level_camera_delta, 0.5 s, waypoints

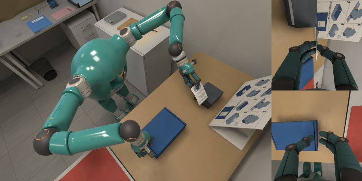R -48 711 142, 17 98 -5, -73 9 -68, 14, tips 0 -16 146, 12 15 146, -12 14 147. L 237 694 451, 46 69 -56, 44 -72 -53, 0, tips 0 7 145, 12 -6 145, -12 -5 146. Base. Camera 1678, -12 83 54, 99 14 0

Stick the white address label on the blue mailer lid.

R500499500500500500501i500500500m500500500 L354504373499497498501t500486493i500509496m500510495 B500500500
